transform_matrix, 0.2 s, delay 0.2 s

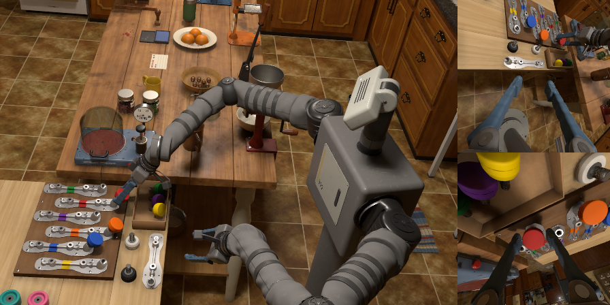R 672 -334 17, 52 -9 -85, 41 90 16, 56. L 484 10 122, 40 -58 -70, -45 -80 40, 53. Camera 712 994 1346, -22 -73 -65, -97 21 9
right matrix: -0.750 0.413 0.516 0.672 0.433 0.897 -0.088 -0.334 -0.500 0.158 -0.852 0.017; gripper: 0.056
left matrix: 0.796 -0.450 0.405 0.484 -0.153 -0.797 -0.585 0.010 0.586 0.404 -0.703 0.122; gripper: 0.053

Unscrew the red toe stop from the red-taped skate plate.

right matrix: -0.845 -0.170 0.507 0.672 -0.273 0.952 -0.136 -0.333 -0.460 -0.254 -0.851 0.017; gripper: 0.037
